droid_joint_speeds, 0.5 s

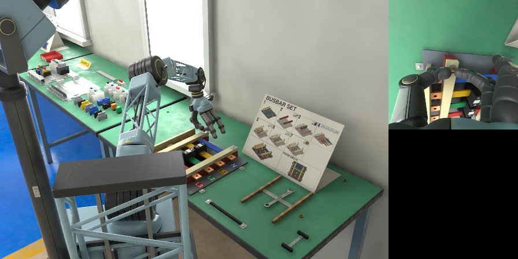R joints 8 62 -25 60 12 68 114, 841 -325 75, -17 -13 -98, -76 -62 21, 5, tips 0 -16 158, 30 96 176, 0 12 161, -30 96 176. Torso joints 481. Base. Camera -882 -92 1066, 86 -9 -49, -13 -99 -4

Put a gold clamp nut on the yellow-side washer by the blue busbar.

[-0.01, -0.01, -0.01, 0.00, 0.01, 0.01, 0.03, 1.00, 0.000, -0.008, 0.005, 0.000, -0.002, 0.002, 0.000, 0.013, 0.010, 0.000, -0.002, 0.000, 0.000, 0.000, 0.000, 0.000]
